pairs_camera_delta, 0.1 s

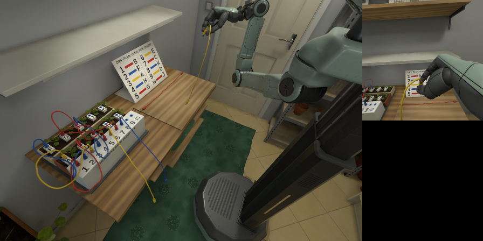R 128 -460 892, -68 69 25, -63 -72 28, 2, tips 19 41 148, 22 70 150, 8 54 77, -14 51 68. Base. Camera 1613, 9 -69 -72

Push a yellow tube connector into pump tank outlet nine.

position x=-1 y=+0 z=+1 rotation rx=-0.1 ry=+0.0 rz=+0.0 grip=-2 thumb thumb_x=+1 thumb_y=+6 thumb_z=-2 index index_x=+1 index_y=-6 index_z=-2 middle middle_x=+0 middle_y=+0 middle_z=+0 ring ring_x=+0 ring_y=+1 ring_z=-1 | base forward=-31 left=+0 turn_left=+0.0
